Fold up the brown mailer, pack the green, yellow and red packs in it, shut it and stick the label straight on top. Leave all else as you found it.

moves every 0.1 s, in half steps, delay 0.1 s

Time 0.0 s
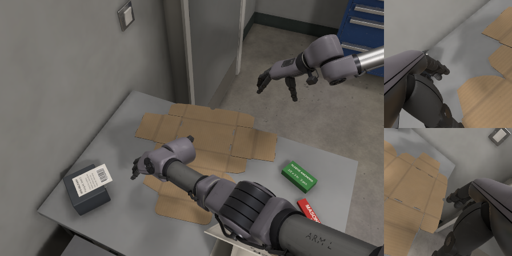C551 R560699443500600500409500542096t515488623i526605624m505606625r484606622l460602603e660626422 L460730388500600500591500458096t515512623i526395624m505394625r484394622l460398603e519643315

hold
L498500500
L490500497501500504500
L479498495502502512500
L465498489503502521500
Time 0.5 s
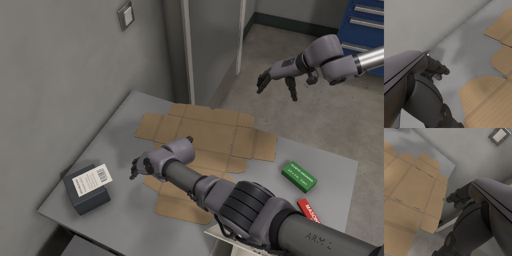C551 R560699443500600500409500542096t515488623i526605624m505606625r484606622l460602603e660626422 L458730388498600501591502458096t515512623i526395624m505394625r484394622l460398603e519643314

L451494487506504529500
L442488483507508535500
L440484481508512542500
L440480481509518546500
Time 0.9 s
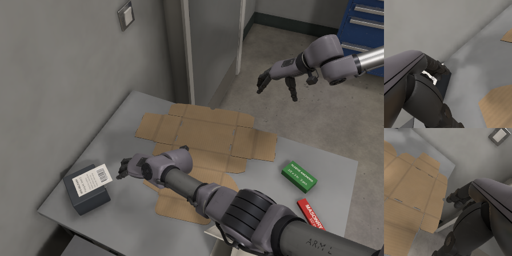C551 R560699443500600500409500542096t515488623i526605624m505606625r484606622l460602603e660626422 L447728385476597505586523454096t515512623i526395624m505394625r484394622l460398603e520646312

L446476482507524548500
L454476481505530547500
L469476481503538545500
L489472492504546539500
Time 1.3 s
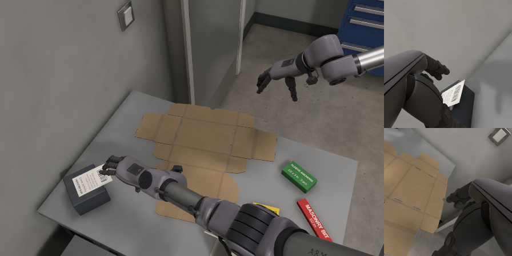C551 R560699443500600500409500542096t515488623i526605624m505606625r484606622l460602603e660626422 L435722382448583517563551442096t515512623i526395624m505394625r484394622l460398603e522651307

L505450519512554530500
L521416558524562518500
L532390580525564506500
L537374576523564497500
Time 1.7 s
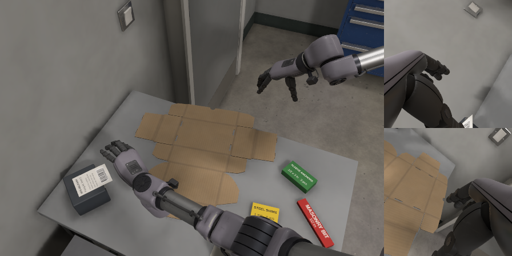C551 R560699443500600500409500542096t515488623i526605624m505606625r484606622l460602603e660626422 L437709390446569548525568431096t515512623i526395624m505394625r484394622l460398603e524654303

L542380559511560492500
L543392539502556488500
L541410520492550485500
L536426503484542483500
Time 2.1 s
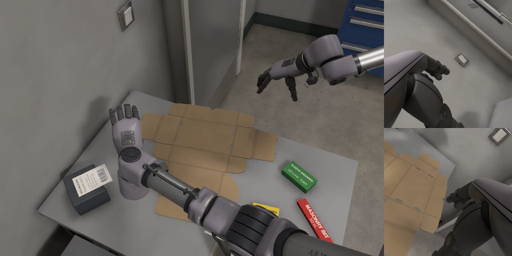C551 R560699443500600500409500542096t515488623i526605624m505606625r484606622l460602603e660626422 L447685402476568569500571430096t515512623i526395624m505394625r484394622l460398603e521651307

L534438491478534485500
L527452484476526486500
L519462481476520486500
L513470480477514488500
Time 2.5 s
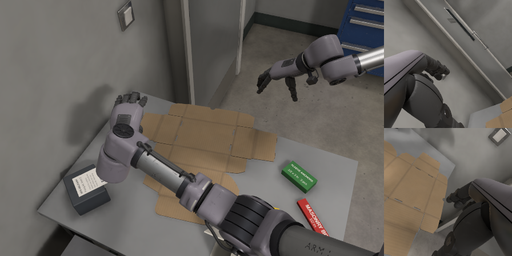C551 R560699443500600500409500542096t515488623i526605624m505606625r484606622l460602603e660626422 L455674399499580560490559420096t515512623i526395624m505394625r484394622l460398603e519647310

L509478483483508491500
L506486487489504494500
L501492494492502497500
L500496498
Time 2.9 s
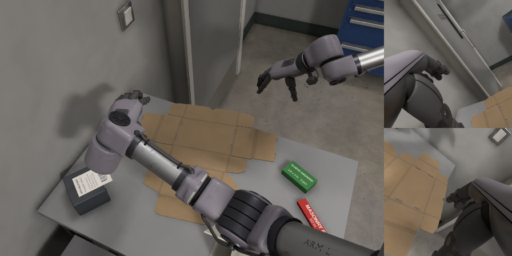C551 R560699443500600500409500542096t515488623i526605624m505606625r484606622l460602603e660626422 L457670395506586550488550414096t515512623i526395624m505394625r484394622l460398603e518645311

hold
hold
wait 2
Rm500487500r500495501
Rm500461491r502472499l503485506
